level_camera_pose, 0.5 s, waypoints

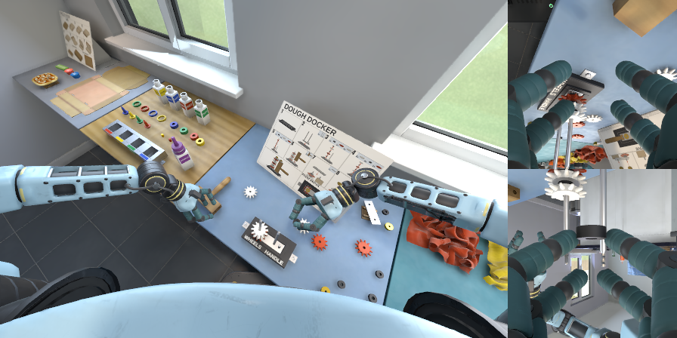R 132 538 177, -81 51 -30, 35 0 -94, 19, tips 18 -18 131, 19 17 132, -19 12 130, -19 -12 130. L -160 581 230, 43 90 -3, 7 0 100, 33, tips 18 25 131, 19 -24 131, -19 -23 131, -19 24 131. Base. Camera 703, 0 82 57, 100 0 0
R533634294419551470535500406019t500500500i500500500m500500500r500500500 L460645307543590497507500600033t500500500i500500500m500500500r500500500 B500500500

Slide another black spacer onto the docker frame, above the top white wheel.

R504622293470552420594500465004t500502500i500495499 L459646308542591497507500600036t500501501i500498500m500498500r500502500
